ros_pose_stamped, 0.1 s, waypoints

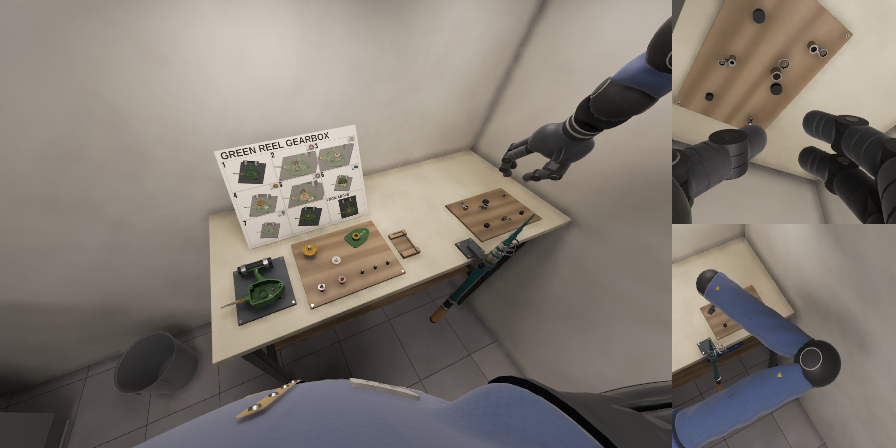R 645 -540 209, 42 -13 -90, 58 80 16, 25, tips 0 -25 176, 15 23 178, -15 23 178. Base. Camera 131 -10 592, 66 -1 -75, -2 -100 -1
pose: {position: {x: 0.6448, y: -0.5405, z: 0.2088}, orientation: {x: 0.317, y: 0.921, z: 0.009, w: 0.227}}
gripper: {position: 0.0251}
thumb: {thumb_x: 0.0000, thumb_y: -0.0246, thumb_z: 0.1763}
index: {index_x: 0.0152, index_y: 0.0233, index_z: 0.1781}
middle: {middle_x: -0.0152, middle_y: 0.0227, middle_z: 0.1781}
base: {forward: 0.0000, left: 0.0000, turn_left: 0.000}

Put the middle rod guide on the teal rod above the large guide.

pose: {position: {x: 0.6682, y: -0.5506, z: 0.1783}, orientation: {x: 0.451, y: 0.863, z: -0.024, w: 0.228}}
gripper: {position: 0.0243}
thumb: {thumb_x: 0.0000, thumb_y: -0.0241, thumb_z: 0.1766}
index: {index_x: 0.0152, index_y: 0.0232, index_z: 0.1780}
middle: {middle_x: -0.0152, middle_y: 0.0226, middle_z: 0.1782}
base: {forward: -0.0001, left: 0.0001, turn_left: 0.000}
